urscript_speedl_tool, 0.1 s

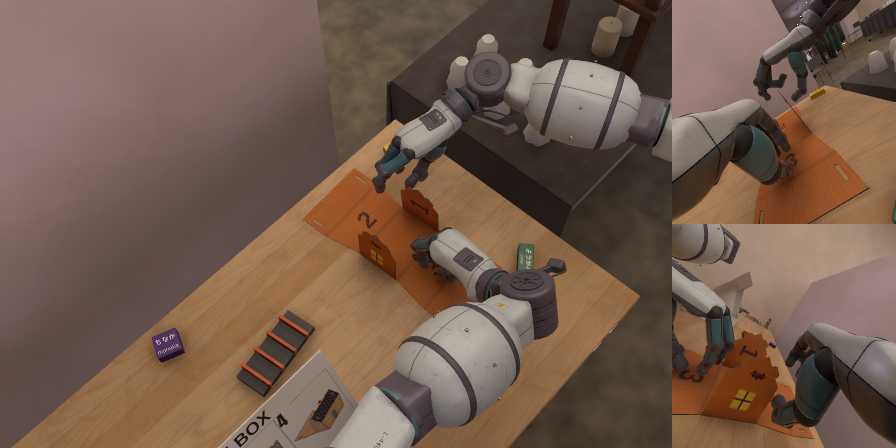R 18 1101 725, -46 83 -31, -71 -55 -44, 36, tips 23 20 144, 22 97 147, 9 54 92. L 90 1163 587, -27 92 28, 64 39 -66, 15, tips 21 -41 153, 30 -76 155, 6 -77 154. Base. Camera 1192, -7 86 50, 100 8 0

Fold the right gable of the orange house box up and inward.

speedl(in_tool([-0.015, 0.037, 0.053, -0.03, 0.31, -0.45]), a=5) # right
rq_move(186) # right
set_thumb([0.004, 0.052, -0.008]) # right
set_index([0.000, -0.039, -0.009]) # right
set_middle([0.000, 0.000, -0.024]) # right
speedl(in_tool([0.000, 0.000, 0.000, 0.00, 0.00, 0.00]), a=5) # left
rq_move(174) # left
set_thumb([0.000, 0.000, 0.000]) # left
set_index([0.000, 0.000, 0.000]) # left
set_middle([0.000, 0.000, 0.000]) # left
set_base([0.000, 0.000, 0.00])
